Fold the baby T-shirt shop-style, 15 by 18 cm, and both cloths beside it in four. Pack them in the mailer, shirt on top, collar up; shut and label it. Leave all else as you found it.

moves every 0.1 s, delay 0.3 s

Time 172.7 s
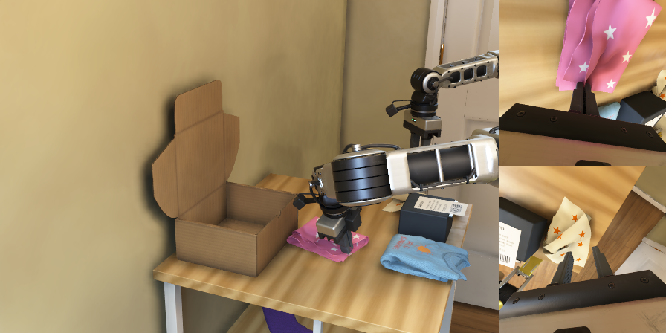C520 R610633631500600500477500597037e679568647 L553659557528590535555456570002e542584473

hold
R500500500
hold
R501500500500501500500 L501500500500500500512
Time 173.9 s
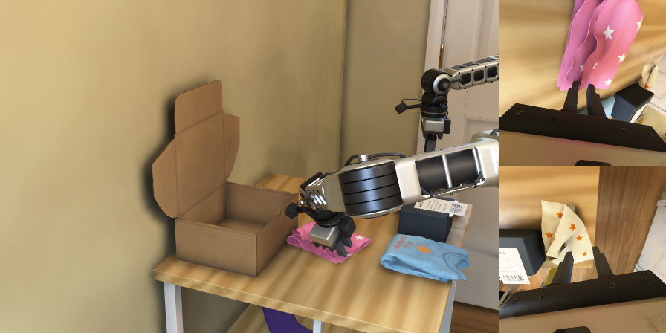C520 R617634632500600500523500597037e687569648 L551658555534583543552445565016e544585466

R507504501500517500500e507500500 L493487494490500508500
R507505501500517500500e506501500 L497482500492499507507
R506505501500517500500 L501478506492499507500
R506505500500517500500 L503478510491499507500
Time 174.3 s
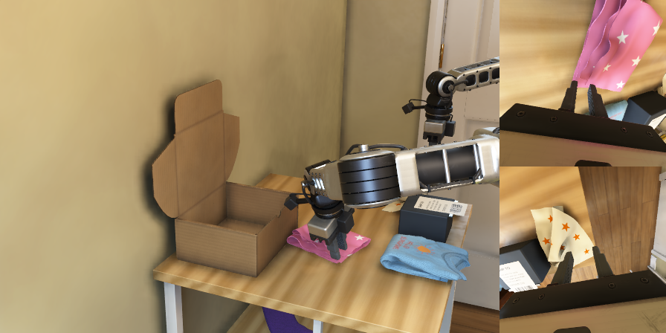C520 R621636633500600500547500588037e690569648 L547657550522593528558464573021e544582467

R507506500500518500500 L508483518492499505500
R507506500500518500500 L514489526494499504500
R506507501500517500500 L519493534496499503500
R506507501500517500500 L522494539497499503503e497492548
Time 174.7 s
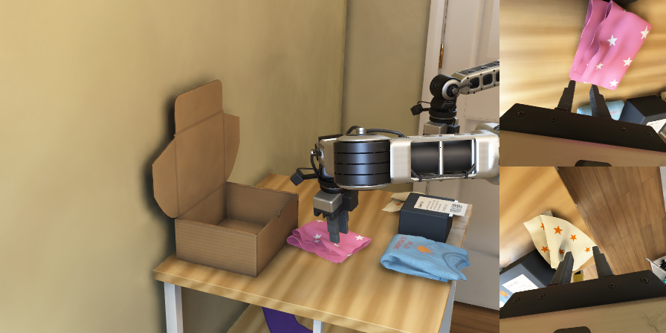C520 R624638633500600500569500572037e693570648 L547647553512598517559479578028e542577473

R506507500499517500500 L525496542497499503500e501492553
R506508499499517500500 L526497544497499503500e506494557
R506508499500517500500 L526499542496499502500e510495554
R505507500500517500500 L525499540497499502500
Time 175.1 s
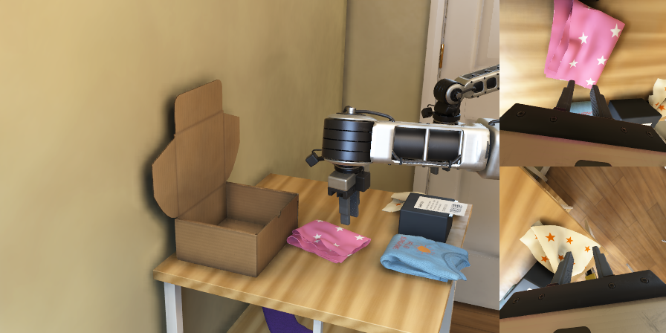C520 R626641633500600500586500551037e695571648 L556644568507599510559488580031e539573491

R505508500500517500500 L525500538498499502500
R505508499500517500500e500500499 L526502537499499501500
R504508499500518500500 L527504535499499501500
R503507499500518500500 L527505534498500502500
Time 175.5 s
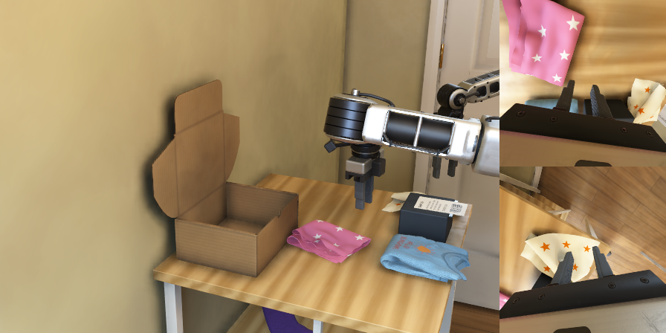C520 R629645633500600500596500527037e697573648 L567644587504600505558494581031e543571515

R505511498500518500500 L526505535498500502500e527503539
R506515497500518500500 L526507535e529506537
R504514497500515500500 L524510534499499501500e531509533
R502512497500511500500 L521513532
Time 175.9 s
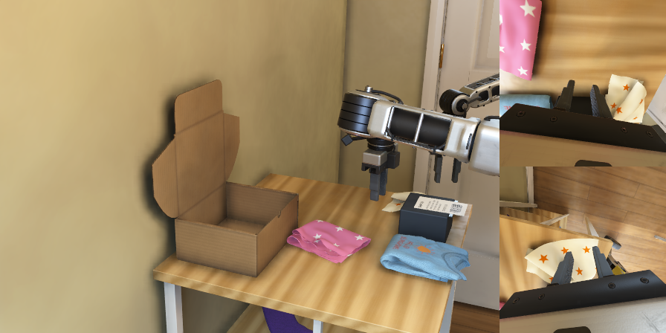C520 R631648633500600500600500500037e698573647 L579645603501600501557498582031e553574534

R501507498500506500500 L516513526
L511512518
L505508509
R500499500500500500500 L501503503
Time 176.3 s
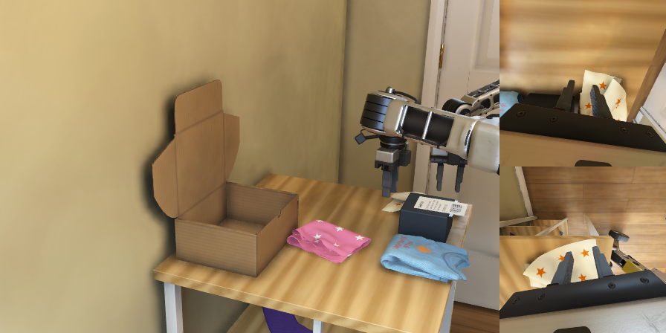C520 R632654631500600500598500479037e699575648 L589650617500600499556500583031e566578549

hold
hold
hold
hold
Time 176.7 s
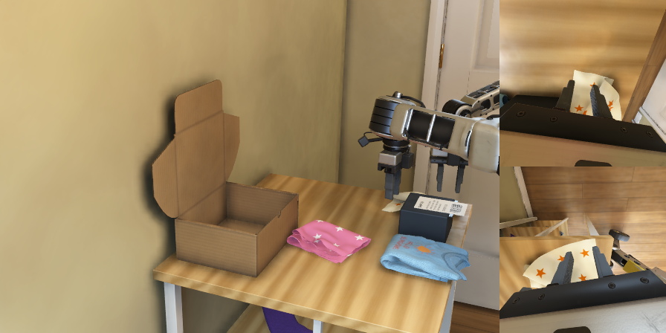C520 R632654631500600500598500479037e699576648 L591653621500600500556500583031e572581553

R500505500 L500506503500499500504
R499510500 L500512505
R499514500 L500515505500499500500
R500514500 L500516504
R500512500 L500514502
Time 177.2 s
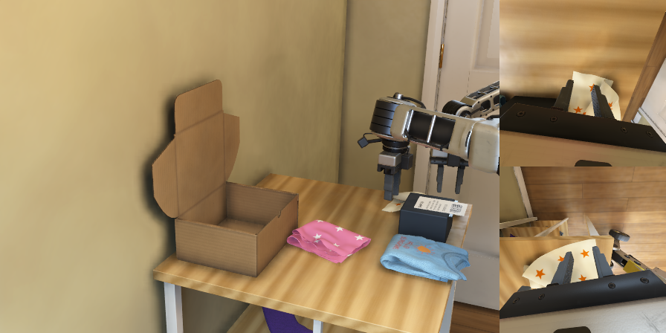C520 R632655631500600500598500479037e698576648 L591655621500600500556500583035e572582554

R500510500 L500511501
R500507500 L500507500
R500504500 L501504500
R500502500 L500503500
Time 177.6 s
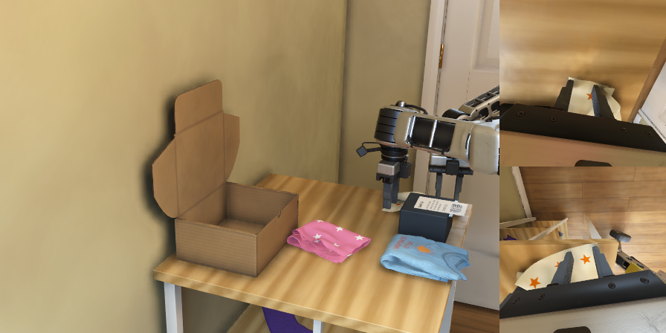C520 R632661631500600500598500479037e697578648 L591661623500600500555500584035e575587555

hold
hold
R500502500500500500495 L500503500500500500496
hold
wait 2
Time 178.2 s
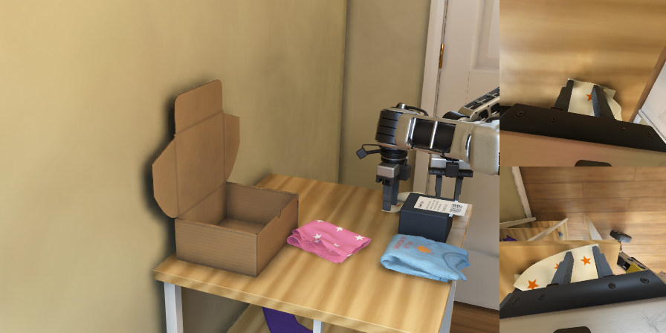C520 R632662631500600500598500479037e696579648 L591662623500600500555500584035e576588555

hold
hold
R500502500500500500497 L500503500500500500497
L501503500500500500497
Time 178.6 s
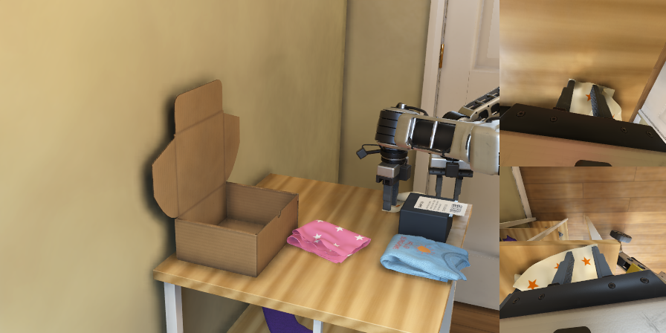C520 R632662631500600500598500479032e696579648 L591662623500600500555500583031e575588555

R499502501
hold
hold
R500502500499500500496 L500503500499500500496
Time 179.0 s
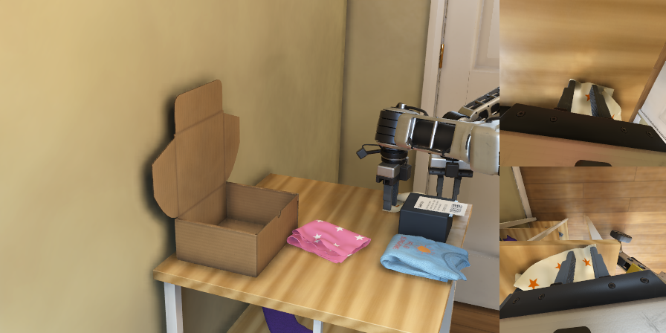C520 R632662631500600501598500479029e696579648 L591662623500600501555499584028e575588555

hold
L500503500
hold
R500502500500500499497 L501503500500500500496
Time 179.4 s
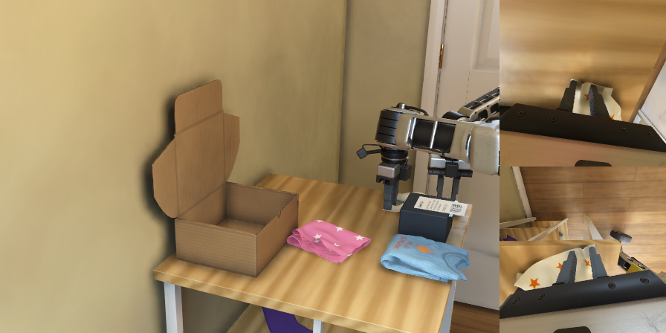C520 R632662631500600500598500479025e696579648 L591662623500600500555500583024e576588555

hold
L500503500
hold
R500502500500500500496 L500503500500500500497
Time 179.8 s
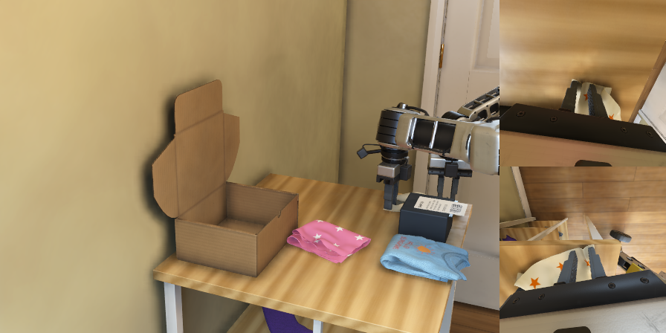C520 R631662631500600500598500479022e696579648 L591662623500600500555500583020e576588556

hold
R500502500 L500503500
hold
R500502501500500500496 L500503500499500500497
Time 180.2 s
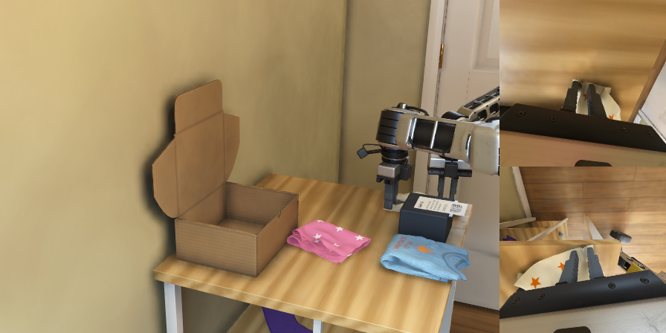C520 R631662631500600500598500479018e696579648 L591662623500600500555500583018e576588556

L500503500500500500497
L500503500500500500500
hold
hold
R500502500500500500497 L500503500500500500496
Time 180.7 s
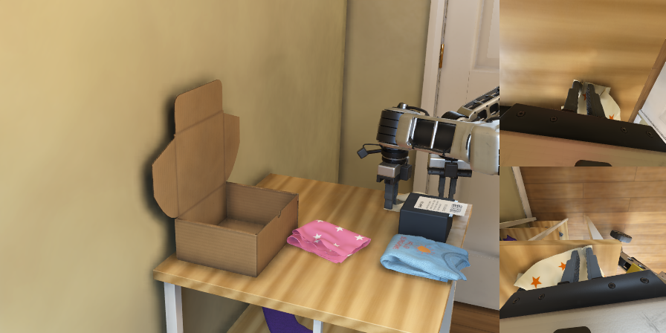C520 R631662631500600500598500479014e695579648 L591662623500600501555500583015e576588556

hold
L500503500
R500502501499501500497 L500503500499500500497
hold
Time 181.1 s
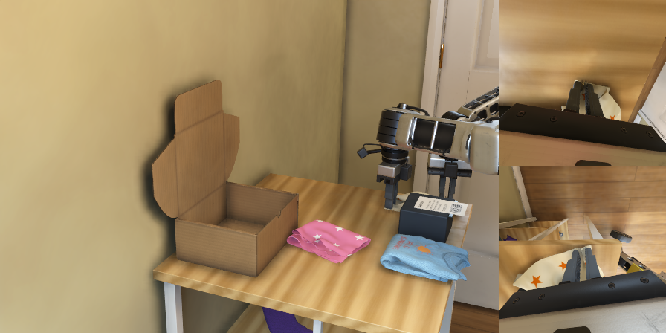C520 R631662631500600500598500479012e696579648 L591662624500600500555500583011e576588556

R499502501500500500500 L501503500
hold
R500502500500500499495
R500502500
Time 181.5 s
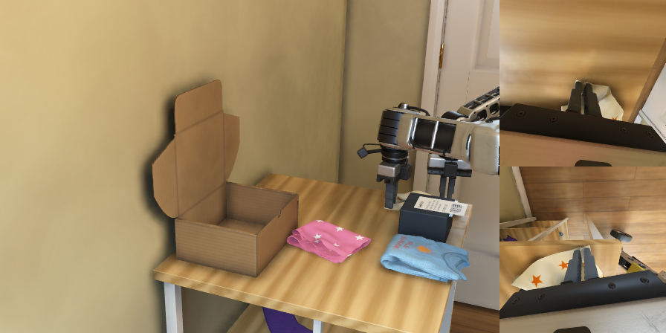C520 R631662632500600500598500478008e696579648 L591662624500600500555500583007e577588556

R499502500500500500500 L501503501
hold
L501503500500500499495
hold
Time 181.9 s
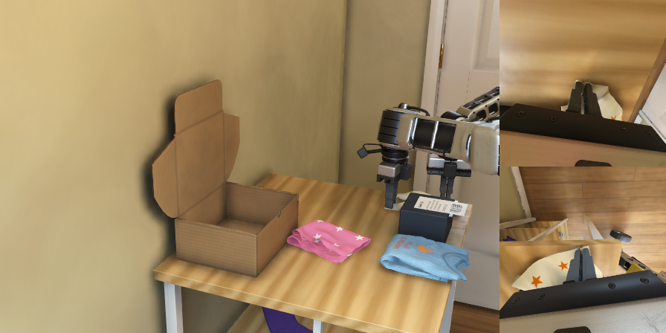C520 R631662632500600500598500478003e695579648 L591662624499600500555500583007e577588556

L500503500500500500500
hold
hold
hold
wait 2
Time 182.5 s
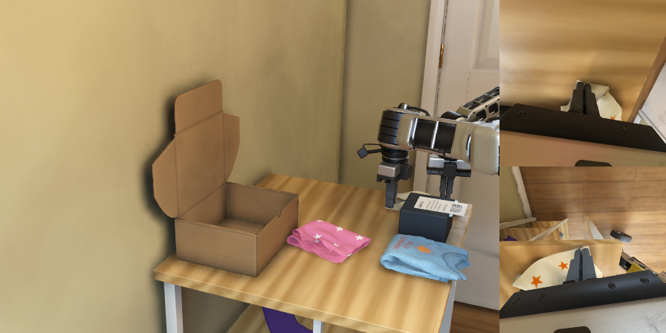C520 R631662632500600500598500478003e695579648 L592662624500600500555500583002e577588556

R500495501501498500500 L499495499501500500500
R500486502502497501500 L496487499503500501500e489486495
R498476504504495502500 L492476498504500502500
R496470505505492502500 L491470497505500502500
R492469506506489502500 L489470496505500503500
R489471506506487503500 L487472495505501504500
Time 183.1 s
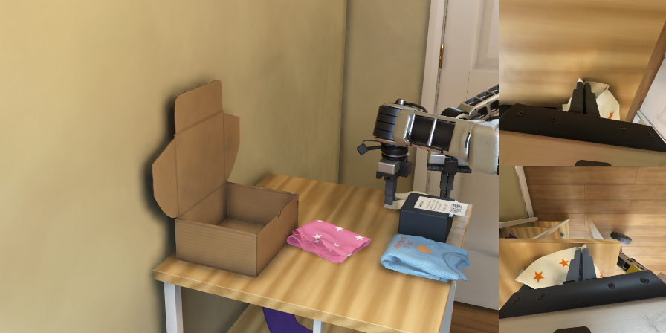C520 R631658632499600503598502482003e696578648 L590658624499600503555498583002e575585555

R486473508506486503500e497486499 L486473494505501504500
R483475509506486503500 L485474493505501503500
R480475509506486503500 L486475493505501503500
R479475510506486503500 L486475494505501504500e489479485
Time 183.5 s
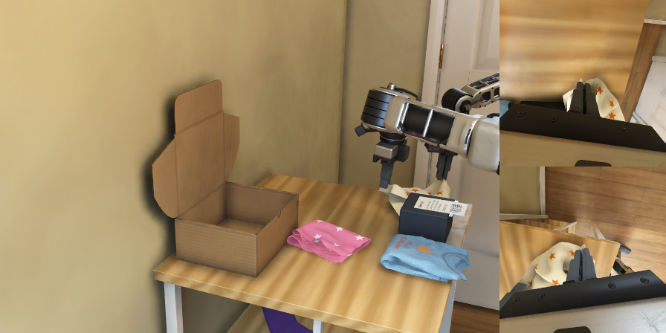C520 R627645635493599511600507499003e698573648 L585645621494599511556494582002e567576550

R479475511506486503500 L486475494505501504500
R480475510506485503500 L486475494505501504500
R479474509506485503500 L486475495505499504500
R479474509506486504500 L486474495504497504500
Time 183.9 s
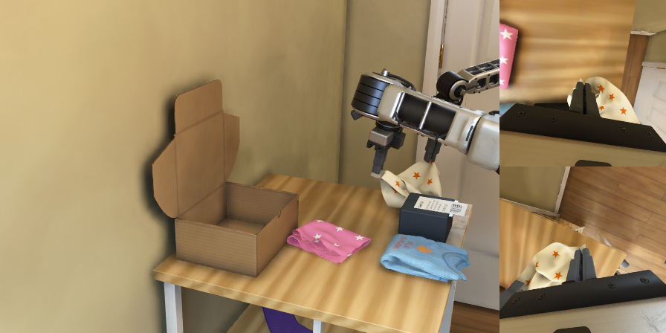C520 R618633639486597518597510522003e695568647 L579633619488597519558491581002e561567543

R478475508505486505500 L486474495504496505500
R477474508504485505500 L486474495504496505500
R477474508505485504500 L487475496504496504500
R476474508505486504500e492490498 L487475497504496504500e500483490
